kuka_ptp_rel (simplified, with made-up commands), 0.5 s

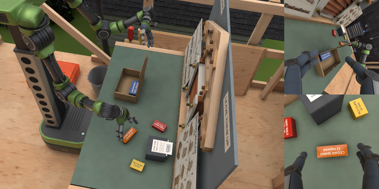R joints 27 12 103 39 -90 92, 588 -405 93, 36 -20 -91, -48 -88 0, 126, tips 0 -73 146, 12 72 147, -12 72 147. L joints 16 26 94 101 -108 92, 598 142 280, 24 -80 -56, -43 -60 68, 69, tips 0 44 146, 12 -43 146, -12 -42 146. Torso joints 662. Base. Camera 703 -1162 1472, -5 60 -80, 98 16 6

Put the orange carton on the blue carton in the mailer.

R: PTP_REL {A1 -0.11, A2 -1.91, A3 -5.75, A4 0.24, A5 5.98, A6 -4.81}
L: GRIP(69.5)
